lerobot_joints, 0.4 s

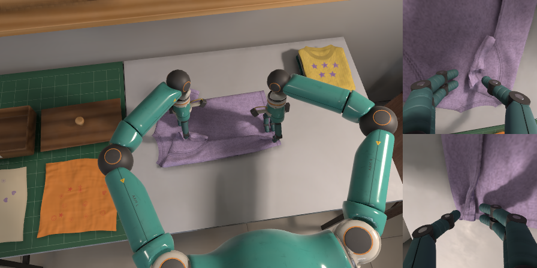R joints 124 61 -90 87 115 -93 50, 512 -174 34, -32 -2 -95, 95 1 -32, 34, tips 0 -26 145, 12 25 146, -12 25 146. L joints 118 50 -76 72 -77 98 -130, 581 130 40, -19 -1 -98, -98 -1 19, 42, tips 0 30 146, 12 -29 146, -12 -29 147. Torso joints 322. Base. Camera 46 168 1140, 42 -8 -91, -17 -99 0
{"right_j1.pos": 123.5, "right_j2.pos": 60.8, "right_j3.pos": -90.0, "right_j4.pos": 87.2, "right_j5.pos": 115.1, "right_j6.pos": -92.9, "right_j7.pos": 50.4, "right_grip.pos": 27, "right_thumb_x.pos": 0.0, "right_thumb_y.pos": -25.8, "right_thumb_z.pos": 145.4, "right_index_x.pos": 11.5, "right_index_y.pos": 24.8, "right_index_z.pos": 146.0, "right_middle_x.pos": -11.5, "right_middle_y.pos": 25.0, "right_middle_z.pos": 146.2, "left_j1.pos": 117.9, "left_j2.pos": 49.7, "left_j3.pos": -75.7, "left_j4.pos": 71.7, "left_j5.pos": -77.4, "left_j6.pos": 97.7, "left_j7.pos": -130.2, "left_grip.pos": 33, "left_thumb_x.pos": 0.0, "left_thumb_y.pos": 30.3, "left_thumb_z.pos": 145.6, "left_index_x.pos": 11.5, "left_index_y.pos": -28.8, "left_index_z.pos": 146.4, "left_middle_x.pos": -11.5, "left_middle_y.pos": -28.9, "left_middle_z.pos": 146.9, "t1.pos": 322.3, "forward.pos": 0.0, "left.pos": 0.0, "turn_left.pos": 0.0}

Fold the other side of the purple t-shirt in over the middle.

{"right_j1.pos": 124.6, "right_j2.pos": 65.7, "right_j3.pos": -89.6, "right_j4.pos": 98.3, "right_j5.pos": 108.2, "right_j6.pos": -86.0, "right_j7.pos": 56.8, "right_grip.pos": 27, "right_thumb_x.pos": 0.0, "right_thumb_y.pos": -25.8, "right_thumb_z.pos": 145.4, "right_index_x.pos": 11.5, "right_index_y.pos": 24.7, "right_index_z.pos": 146.1, "right_middle_x.pos": -11.5, "right_middle_y.pos": 25.5, "right_middle_z.pos": 146.2, "left_j1.pos": 118.2, "left_j2.pos": 53.4, "left_j3.pos": -77.0, "left_j4.pos": 81.8, "left_j5.pos": -80.0, "left_j6.pos": 92.0, "left_j7.pos": -124.4, "left_grip.pos": 43, "left_thumb_x.pos": 0.0, "left_thumb_y.pos": 36.4, "left_thumb_z.pos": 145.5, "left_index_x.pos": 11.5, "left_index_y.pos": -35.0, "left_index_z.pos": 146.3, "left_middle_x.pos": -11.5, "left_middle_y.pos": -35.2, "left_middle_z.pos": 146.8, "t1.pos": 323.9, "forward.pos": -0.1, "left.pos": 0.2, "turn_left.pos": 0.0}
